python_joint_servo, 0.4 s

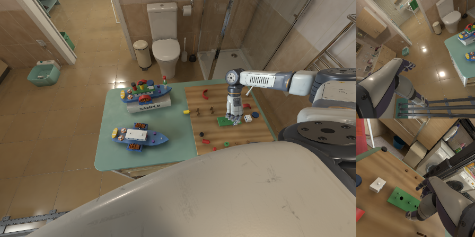R joints 49 68 -81 86 97 -92 -149, 344 -446 66, 0 -1 -100, -96 28 0, 47, tips 15 4 124, 14 89 125, 7 43 74, -10 40 66, -21 39 60. L joints -49 78 99 113 94 -103 11, 337 505 532, 0 0 -100, -100 0 0, 96, tips 15 12 123, 21 -106 124, 4 -106 125, -13 -107 122, -28 -104 102. Torso joints 873. Base. Head -23 60. Camera 111 -26 707, 46 -19 -87, -39 -92 0
right.servo_j([0.863, 1.191, -1.408, 1.498, 1.685, -1.608, -2.598])
right.gripper.move(0.047)
right.move_thumb(0.015, 0.004, 0.124)
right.move_index(0.014, 0.089, 0.125)
right.move_middle(0.007, 0.043, 0.074)
right.move_ring(-0.010, 0.040, 0.066)
right.move_little(-0.021, 0.039, 0.060)
left.servo_j([-0.847, 1.363, 1.732, 1.966, 1.649, -1.795, 0.195])
left.gripper.move(0.096)
left.move_thumb(0.015, 0.012, 0.123)
left.move_index(0.021, -0.106, 0.124)
left.move_middle(0.004, -0.106, 0.125)
left.move_ring(-0.013, -0.107, 0.122)
left.move_little(-0.028, -0.104, 0.102)
torso.move(0.873)
base.move(0.000, 0.000, 0.000)
head.move(-0.401, 1.048)

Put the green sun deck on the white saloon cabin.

right.servo_j([0.857, 1.183, -1.409, 1.477, 1.687, -1.604, -2.619])
right.move_middle(0.007, 0.043, 0.075)
right.move_ring(-0.010, 0.041, 0.065)
head.move(-0.399, 1.048)
